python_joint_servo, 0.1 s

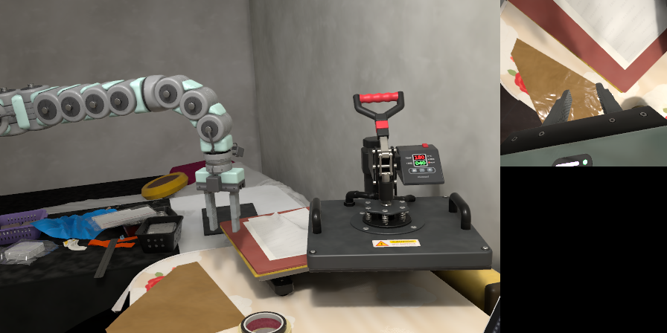R joints -28 32 27 0 -4 -31 -82, 742 -132 941, 0 0 -100, 83 -56 0, 50. Torso joints 274. Base. Camera 593 -1335 1382, 18 95 -24, 98 -20 -8
arm.servo_j([-0.484, 0.554, 0.467, 0.000, -0.070, -0.542, -1.431])
arm.gripper.move(0.050)
torso.move(0.274)
base.move(0.000, 0.000, 0.000)

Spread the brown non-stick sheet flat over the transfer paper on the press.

arm.servo_j([-0.536, 0.552, 0.490, -0.006, -0.067, -0.532, -1.266])
